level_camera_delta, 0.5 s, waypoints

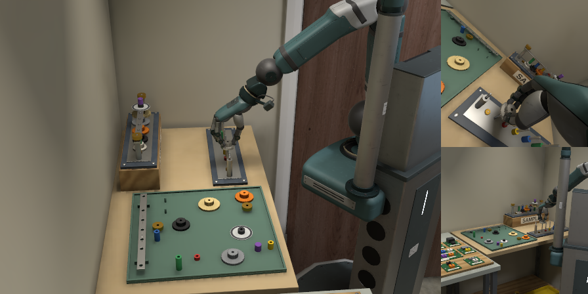R 23 745 1345, 0 100 0, -100 0 -3, 16, tips 15 31 124, 24 61 125, 7 63 125. Base. Camera 1641, 0 49 87, 100 0 0

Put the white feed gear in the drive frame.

R500512500500500500485t500508498i499496499m499496499
